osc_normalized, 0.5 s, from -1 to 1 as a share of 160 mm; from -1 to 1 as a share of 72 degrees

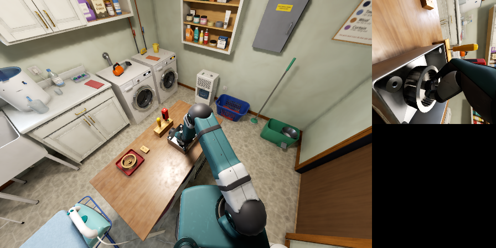R 589 241 74, 46 -29 -84, 43 90 -8, 12, tips 15 28 124, 15 65 125, 7 43 71. Base. Camera 16 178 955, 63 4 -78, 6 -100 0

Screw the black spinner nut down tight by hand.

[0.017, -0.005, 0.004, 0.330, 0.298, -0.591, 1.00, 0.000, 0.000, 0.000, 0.000, -0.008, -0.001, 0.001, 0.001, -0.029, 0.000, 0.000, 0.000]
